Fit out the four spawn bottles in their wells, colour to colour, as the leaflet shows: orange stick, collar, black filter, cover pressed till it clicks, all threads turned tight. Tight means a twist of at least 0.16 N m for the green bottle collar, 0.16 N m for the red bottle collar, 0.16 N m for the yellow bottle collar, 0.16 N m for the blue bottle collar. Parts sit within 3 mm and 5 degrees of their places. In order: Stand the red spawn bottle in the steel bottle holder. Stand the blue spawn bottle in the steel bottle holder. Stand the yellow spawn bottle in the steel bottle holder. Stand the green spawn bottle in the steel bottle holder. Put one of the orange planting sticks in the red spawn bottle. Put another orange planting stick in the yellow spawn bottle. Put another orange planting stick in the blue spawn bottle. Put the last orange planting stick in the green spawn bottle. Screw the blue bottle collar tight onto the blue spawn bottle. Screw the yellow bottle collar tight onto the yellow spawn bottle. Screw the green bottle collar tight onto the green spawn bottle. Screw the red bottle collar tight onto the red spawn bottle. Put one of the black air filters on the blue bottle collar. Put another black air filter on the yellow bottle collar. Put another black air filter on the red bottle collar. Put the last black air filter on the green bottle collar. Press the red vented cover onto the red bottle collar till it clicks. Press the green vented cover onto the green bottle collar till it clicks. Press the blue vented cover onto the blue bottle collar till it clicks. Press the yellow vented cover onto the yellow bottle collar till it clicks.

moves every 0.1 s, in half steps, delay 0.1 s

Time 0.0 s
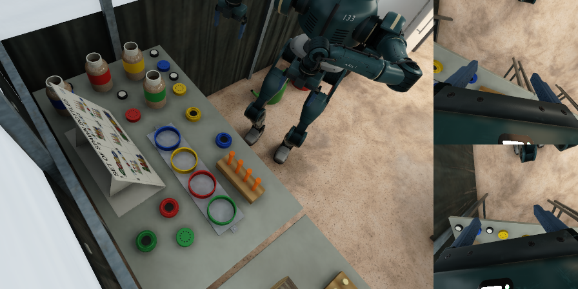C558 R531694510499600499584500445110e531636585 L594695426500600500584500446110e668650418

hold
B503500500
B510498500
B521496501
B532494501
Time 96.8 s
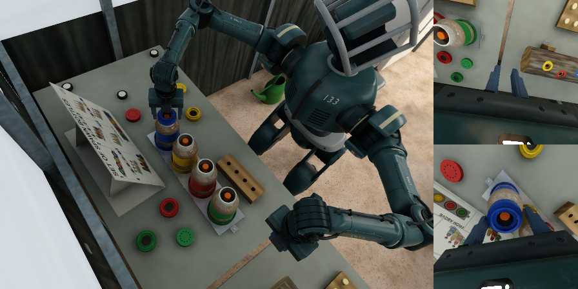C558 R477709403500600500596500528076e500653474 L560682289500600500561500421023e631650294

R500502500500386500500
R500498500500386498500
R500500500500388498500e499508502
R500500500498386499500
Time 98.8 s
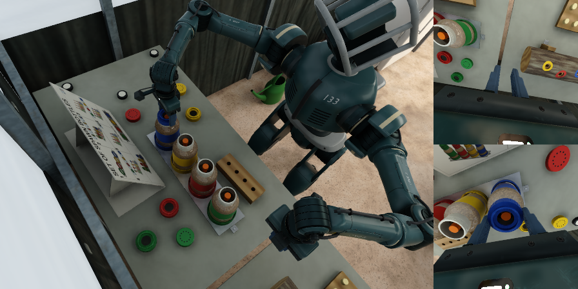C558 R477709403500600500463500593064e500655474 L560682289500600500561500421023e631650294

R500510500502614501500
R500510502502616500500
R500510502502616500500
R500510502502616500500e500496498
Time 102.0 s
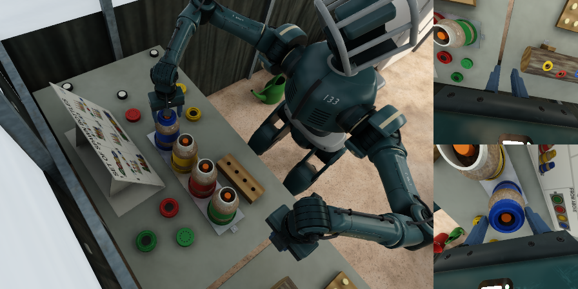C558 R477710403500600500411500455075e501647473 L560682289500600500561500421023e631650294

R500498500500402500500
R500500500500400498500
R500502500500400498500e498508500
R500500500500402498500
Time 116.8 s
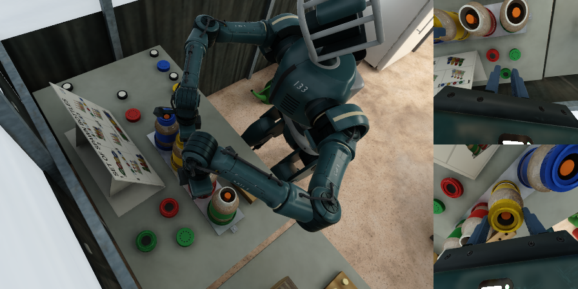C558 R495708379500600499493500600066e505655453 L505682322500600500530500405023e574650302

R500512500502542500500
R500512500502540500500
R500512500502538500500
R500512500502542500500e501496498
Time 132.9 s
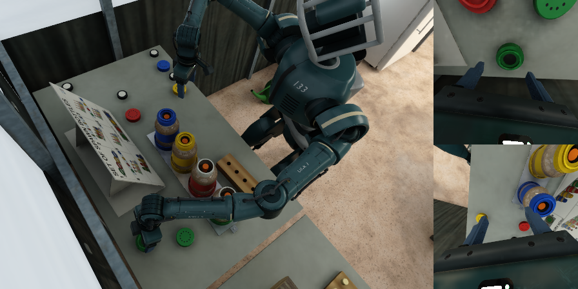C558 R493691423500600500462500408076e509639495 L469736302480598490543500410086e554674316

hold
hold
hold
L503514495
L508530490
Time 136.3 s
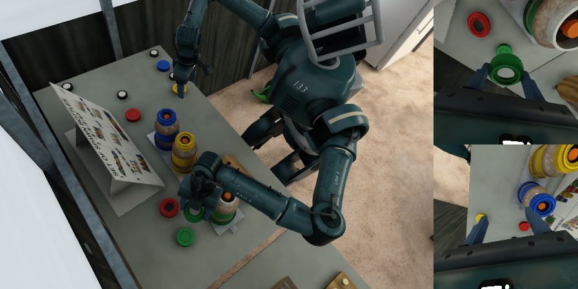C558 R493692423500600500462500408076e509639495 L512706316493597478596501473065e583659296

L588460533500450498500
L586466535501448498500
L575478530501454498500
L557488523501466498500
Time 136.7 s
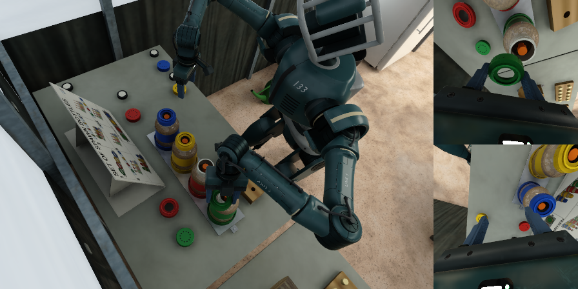C558 R493692423500600500462500408076e509639495 L528699323501597477600501506065e588657294

L532496513501480498500
L512498505
hold
hold
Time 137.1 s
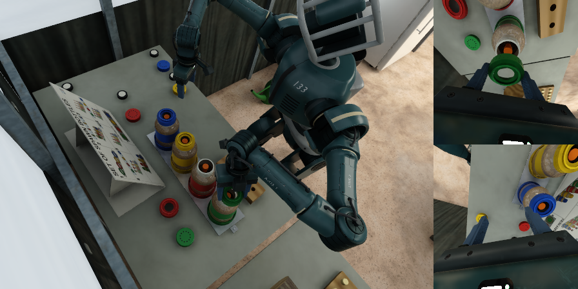C558 R493692423500600500462500408076e509639495 L534698325504597478598500518065e591657293

L495510514
L490522527
L491536523
L498546509e500508498
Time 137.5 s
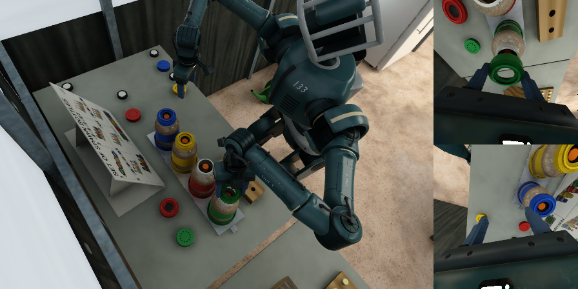C558 R493692423500600500462500408076e509639495 L532703329504597478598499518065e587658294

L500544502500500502500
L500534500
L500520500
hold
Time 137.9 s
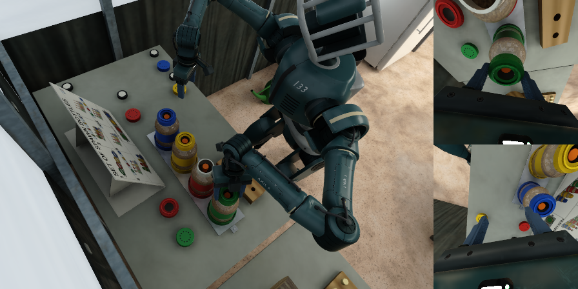C558 R493691423500600500462500408076e509639495 L532709329504597478598501518065e588660294

hold
L500504500500500500511
L500500502502498500500
L499498502509488502500
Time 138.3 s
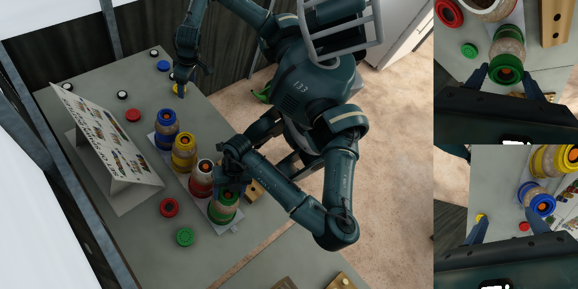C558 R493692423500600500462500408076e509639495 L532710329504597478598500518075e588660294

L500498502513476503500
L500500502518466506500
L499500502520464508500
L499500502521466509500
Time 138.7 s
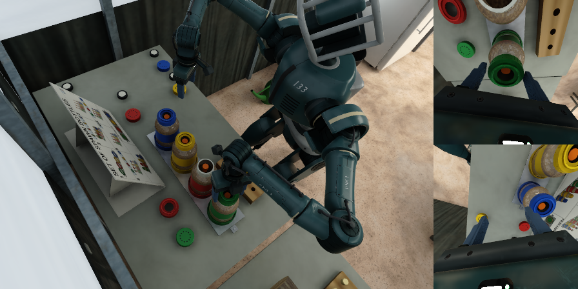C558 R493692423500600500462500408076e509639495 L532709330504599490593500537076e590661293

L499500502516470508474
L500500502509482504500
hold
hold
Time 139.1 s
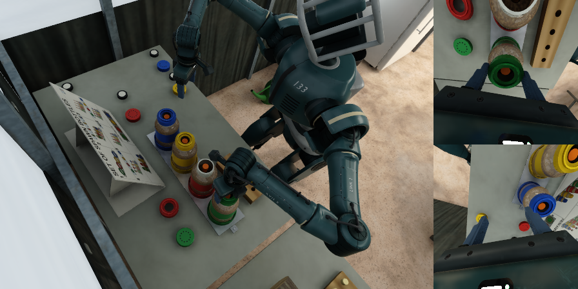C558 R493692423500600500462500408076e509639495 L532709330500600500585500553066e596663292

L500500500
hold
hold
L500506500500534500500
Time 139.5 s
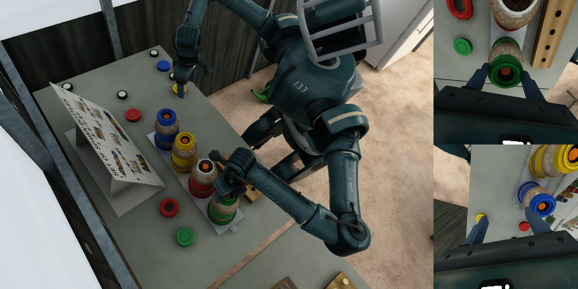C558 R493692423500600500462500408076e509639495 L532709330500600500585500553066e596663292

L500510500500570500500
L500510500500592500500e502502500
L500510500502606500500e502502500
L500510500502612500500e502502500
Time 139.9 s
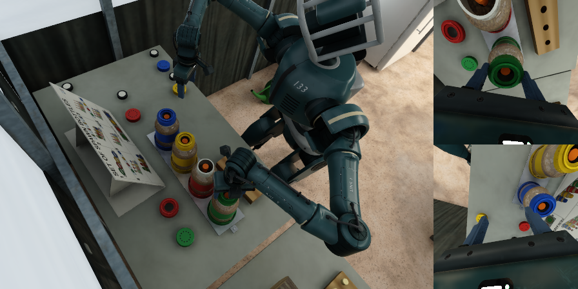C558 R493692423500600500462500408076e509639495 L532709330500600500600500502066e596663292

L500510500500614500500e500504500
L500510500500614500500e500504500
L500510500500612500500e500506500
L500510500500612500500e500504500
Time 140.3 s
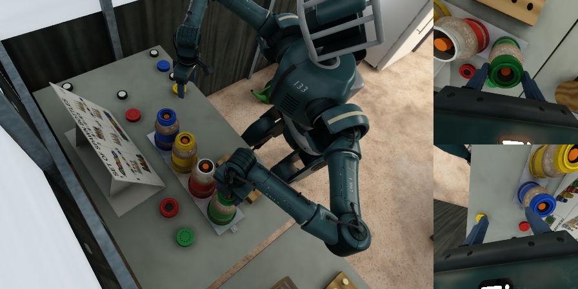C558 R493692423500600500462500408076e509639495 L532710330500600500568500427066e596663292

L500510500500614500500
L500510500500614500500
L498510500500614500500
L498510500500612500500
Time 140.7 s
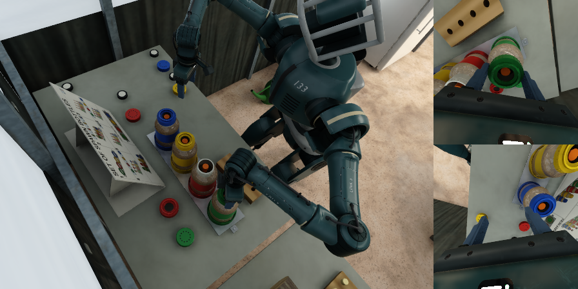C558 R493692423500600500462500408076e508639495 L532710330500600500491500400066e596664291

L498510500500612500500e500502500
L500510500500612500500e502500500
L500510500500614500500e502502500
L500510500500614500500e500504500
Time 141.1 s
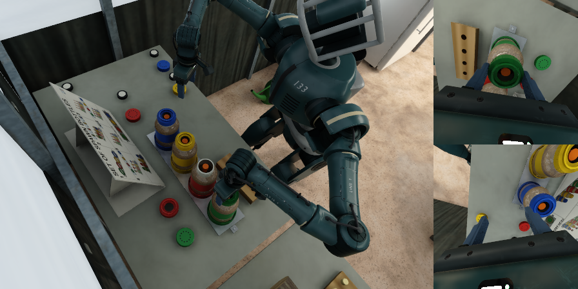C558 R493692423500600500462500408076e509639495 L532710330500600500420500440066e596664291

L500510500500614500500e500504500
L500510500500612500500e500504500
L500510502500614500500e498506500
L500510502500614500500e498506500
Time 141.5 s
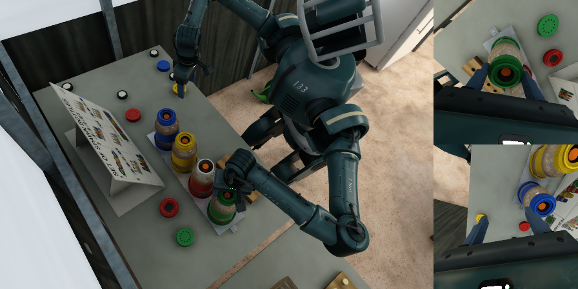C558 R493692423500600500462500408076e509639495 L532710330500600500405500530066e596665292

L500510502500612500500e500504500
L500510500500614500500e500504500
L500510500500614500500e500504500
L500510500500614500500e500502500
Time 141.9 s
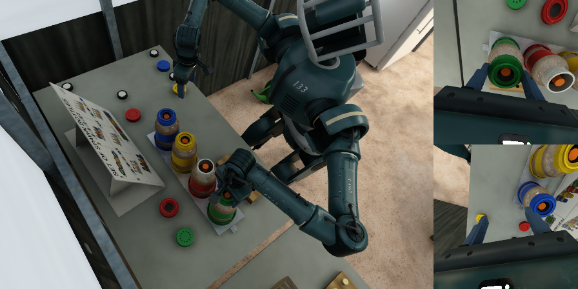C558 R493692423500600500462500408076e509639495 L532710330500600500449500586066e595665292

L500510500500610500500
L500510500500600500500
L500510500500584500510
L500510500500550500500
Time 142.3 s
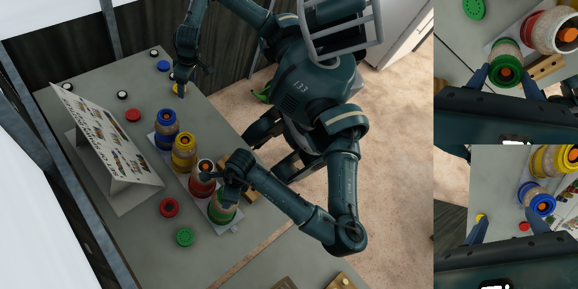C558 R493692423500600500462500408076e509639495 L532710330500600500530500595066e595666292

hold
hold
hold
hold
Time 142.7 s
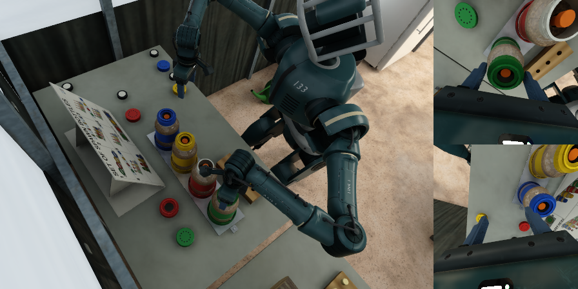C558 R493692422500600500462500408076e509639495 L532712330500600500537500593076e595666292

L500498500500496500500
L500496500500466500500
L500492500500432500500
L500494500500408500500e504490499
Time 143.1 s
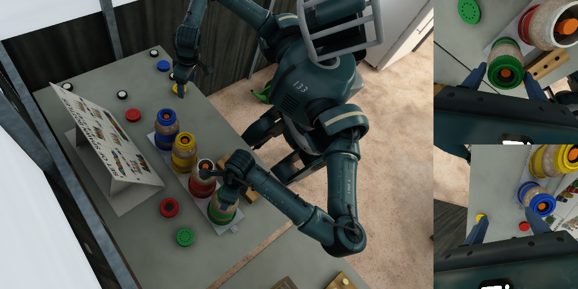C558 R493692423500600500462500408076e509639495 L532711330500600500512500599076e595666292

L500498500500394500500
L500500500500388500500
L500500500500386500500
L500500500500386500500
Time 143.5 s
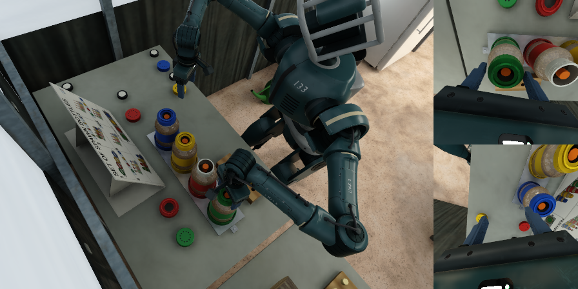C558 R493692423500600500462500408076e509639495 L532710330500600500436500577076e595665292

L500500500500386500500
L500500500500386500500e502496500
L500500500500386500500
L500500500500386498500
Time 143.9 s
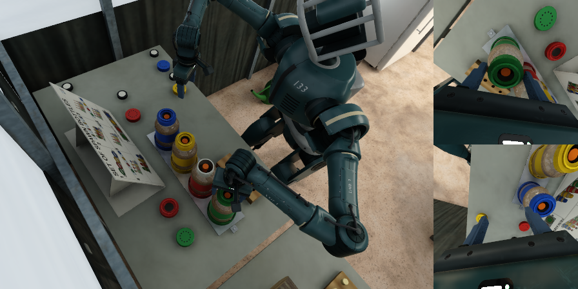C558 R493692422500600500462500408076e509638495 L532710330499600500401499512076e596665291

L500502500500386498500e500494500
L500502500500386500500
L500498500500386500500
L500498500500386500500
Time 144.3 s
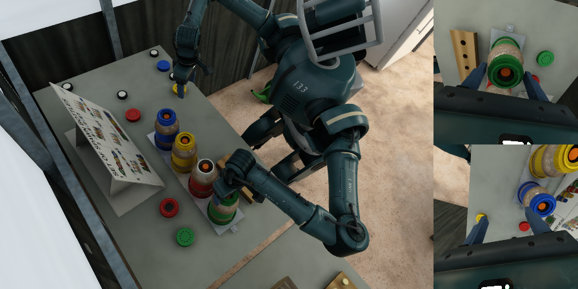C558 R493692423500600500462500408076e509639495 L532710330500600500426500433076e596664292

L500500500500386500500
L500502500500388500500e504492499
L500502500500386500500
L500500500500386500500
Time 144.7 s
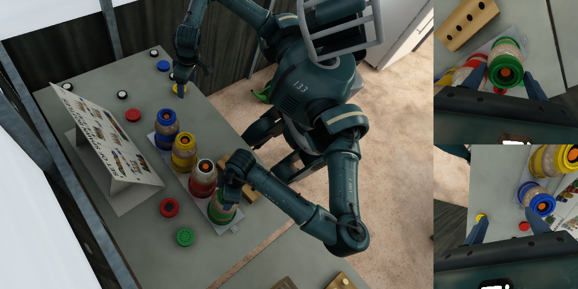C558 R493691423500600500462500408076e509639495 L532710330500600500502500400076e596664292

L500500500500386500500
L500500500500388500500
L500500500500386500500e502496500
L500500500500386500500
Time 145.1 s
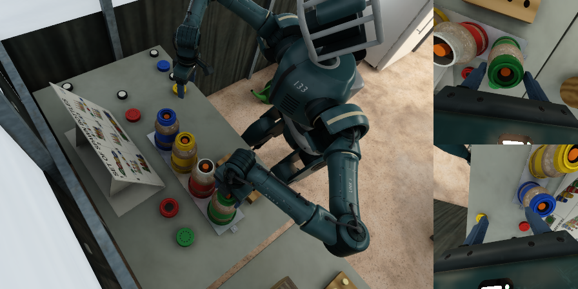C558 R493692423500600500462500408076e509639495 L532710330500600500577500436076e596664292

L500500500500386500500
L500500500500386500500
L500500500500390500500e504492499
L500500500500400500500
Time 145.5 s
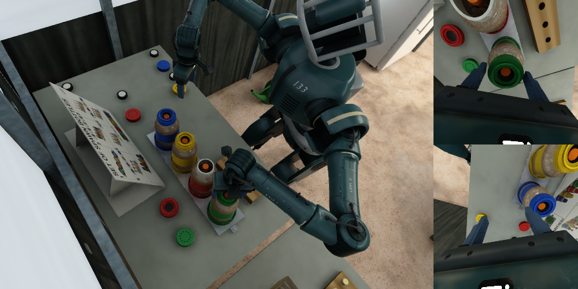C558 R493692423500600500462500408076e509639495 L532710330500600500597500526076e596663292

L500498500500416500474
L500500500500450500500
hold
hold
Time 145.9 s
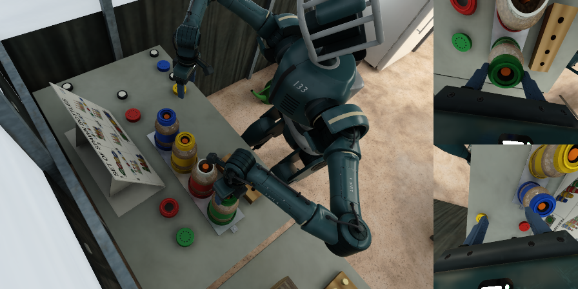C558 R493692423500600500462500408076e509639495 L532710330500600500579500562066e596662292

hold
hold
L500506500500534500500
L500510500500570500500
L500510500500596500500
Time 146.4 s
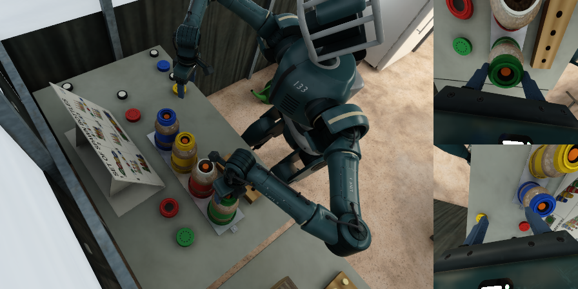C558 R493691423500600500462500408076e509639495 L532710330500600500592500540066e596663292

L500510500500608500500e500504500
L500510500500614500500e502500500
L500510500500616500500e502500500
L500510500500616500500
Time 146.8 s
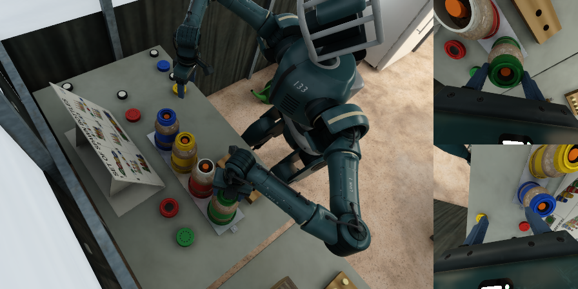C558 R493692423500600500462500408076e509639495 L532710330500600500591500460066e596663292

L500510500500614500500
L500510500500616500500
L500510500500616500500
L502510500500616500500e504502499
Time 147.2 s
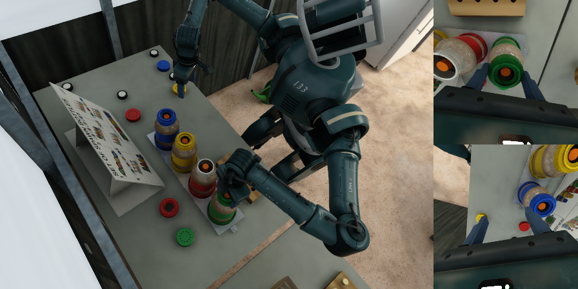C558 R493692423500600500462500408076e509639495 L532711330500600500530500404066e595664292

L502510500500616500500e504500499
L502510500500614500500e504504499
L502510500500614498500e500502500
L502510500500616498500
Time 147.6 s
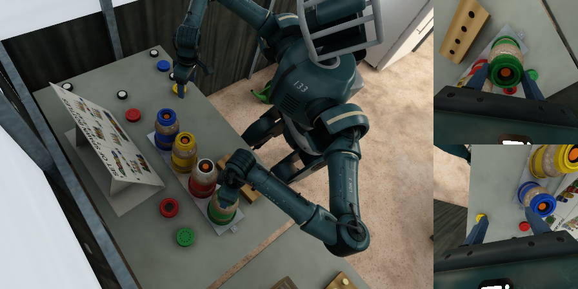C558 R493692423500600500462500408076e509639495 L532711330499600500447500415066e596664292

L502510500500616500500
L502510500500616498500
L502510500500614498500
L500510500500614500500e502500500
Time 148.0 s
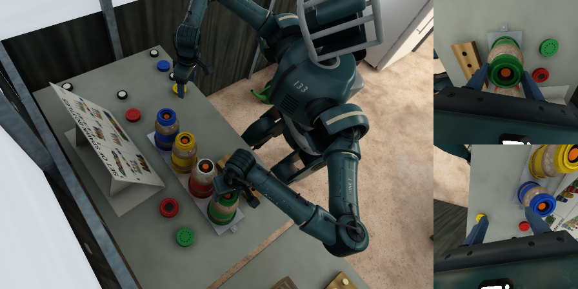C558 R493692423500600500462500408076e509639495 L532711330500600500404500474066e596665292

L500510500500616500500e502498500
L500510500500616500500
L500510500500616500500
L500510500500616500500
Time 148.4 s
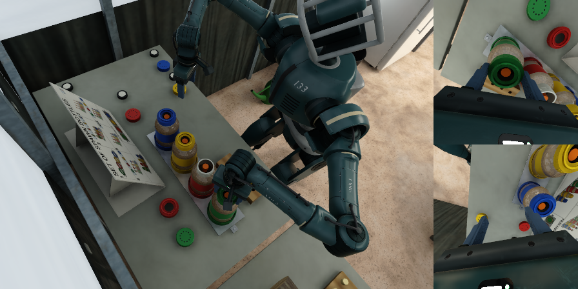C558 R493692423500600500462500408076e509639495 L532711330500600500423500564066e596665291

L500510500500616500500
L500510500500616500500e502502500
L500510500500612500500e502498500
L500510500500602500500
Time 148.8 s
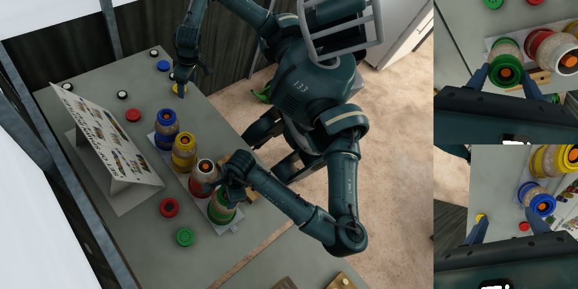C558 R493692423500600500462500408076e509639495 L532711330500600500497500600066e596665291

L500510500500586500510
L500510500500550500500
L500510500500518500500
hold
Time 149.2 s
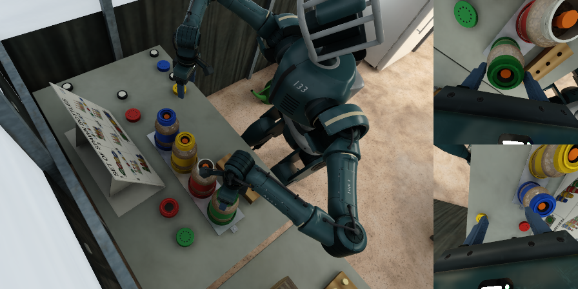C558 R493692423500600500462500408076e509639495 L532712330500600500537500593076e595666291

L500498500500496500500
L500496500500468500500
L500492500500436500500
L500494500500414500500e502494500
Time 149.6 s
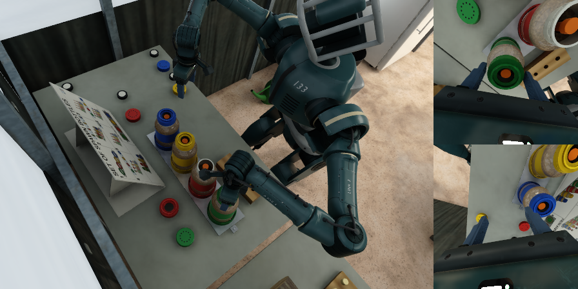C558 R493692423500600500462500408076e509639495 L532712330500600500521500598076e595666291

L500498500498402500500
L500500500498396500500
L500500500500394500500
L500500500500394500500e504492499
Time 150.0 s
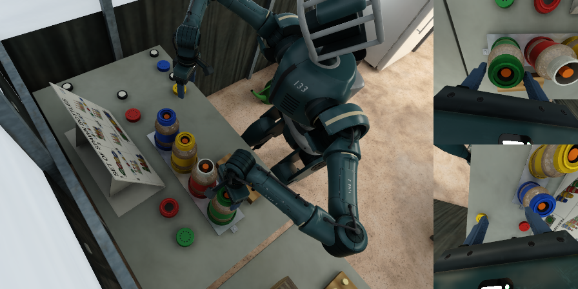C558 R493692423500600500462500408076e508638495 L532711330500600500450500587076e595666291

L500500500500394500500
L500500500500394500500
L500500500500396500500
L500500500500406500500
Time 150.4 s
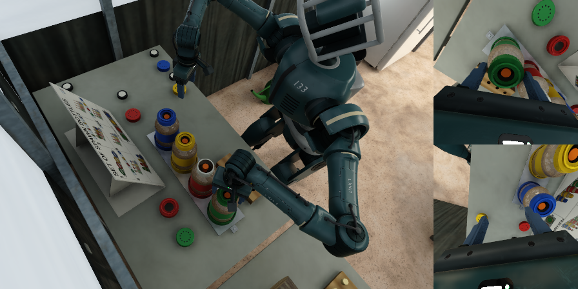C558 R493692423500600500462500408076e509639495 L532711330500600500401500515076e596665291

L500500500500422500474
L500500500500454500500
hold
hold
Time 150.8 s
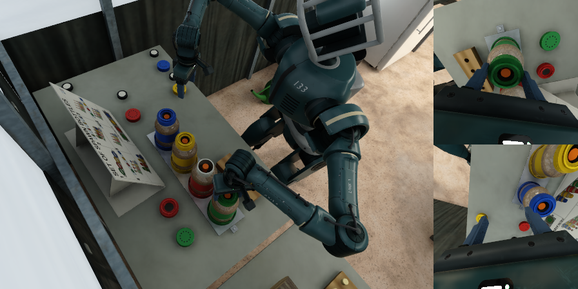C558 R493692423500600500462500408076e509639495 L532711330500600500402500478066e596665291

hold
hold
L500504500500508500500
L500510500500522500500
L500514500500534500500
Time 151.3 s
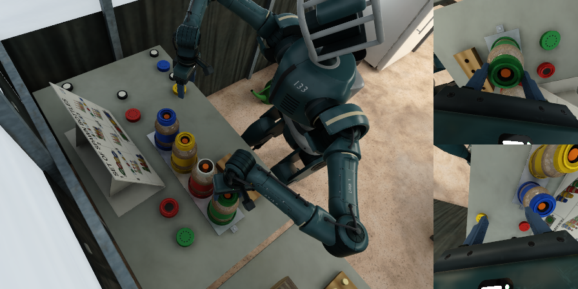C558 R493691423500600500462500408076e509639495 L532711330500600500401500485066e596665291

L500518500500538500500
L500520500500538500500
L500522500500536500500
L500522500500536500500
